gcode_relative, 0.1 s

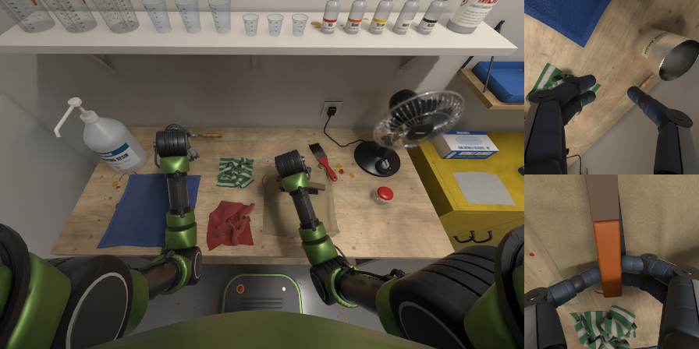R 519 -95 955, 0 0 -100, -98 18 0, 19, tips 0 -19 128, 12 17 130, -12 17 130. L 601 285 1062, 34 0 -94, 81 50 30, 40, tips 0 29 145, 12 -28 146, -12 -28 146. Base. Head 0 58. Camera 102 1 1677, 53 0 -85, 0 -100 0

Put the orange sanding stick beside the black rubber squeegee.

T1 G91 G1 X-1.9 Y0.0 Z-6.7 A0.2 B0.0 C1.2 S4.2
T2 G91 G1 X0.0 Y0.0 Z0.0 A0.0 B0.0 C0.0 S40.4
